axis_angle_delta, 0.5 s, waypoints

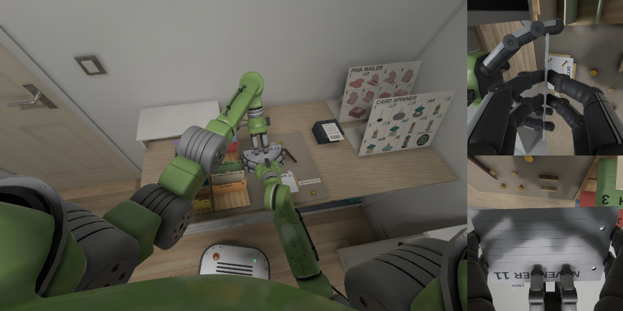R 502 -76 192, 85 12 -52, -22 96 -15, 126, tips 18 -80 142, 18 82 141, -18 82 141, -18 -81 141. L 507 -62 228, -46 -24 -86, 86 12 -50, 0, tips 18 6 146, 18 -6 146, -18 -6 146, -18 6 146. Base. Camera 101 6 854, 51 5 -86, 10 -99 0

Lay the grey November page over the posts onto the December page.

right position: 0.0 0.0 0.0; rotation: -0.71 0.47 -0.52 0.1; thumb: 0.0 2.3 0.7; index: 0.0 -3.7 0.9; middle: 0.0 -3.6 0.9; ring: 0.0 4.1 1.0
left position: 0.0 0.0 0.1; rotation: -0.52 -0.29 -0.81 0.2; gripper: 1.6; thumb: 0.0 1.2 0.1; index: 0.0 -1.0 0.1; middle: 0.0 -0.9 0.0; ring: 0.0 1.1 0.0
base: 0.0 0.0 0.0
